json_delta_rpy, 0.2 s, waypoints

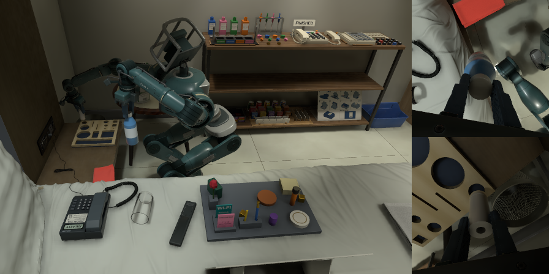R 535 -494 510, -18 -18 -97, 67 -74 1, 28. L 366 213 855, 6 -8 -100, -77 -64 0, 29. Base. Camera 569 1348 1547, -37 -72 -59, -90 43 4

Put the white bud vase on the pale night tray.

{"right": {"position": {"x": -2.9, "y": 0.6, "z": -14.4}, "grip": 0.23}, "left": {"position": {"x": -0.4, "y": -0.1, "z": 0.8}, "grip": 0.22}, "base": {"forward": -0.1, "left": 0.0, "turn_left": 0.0}}
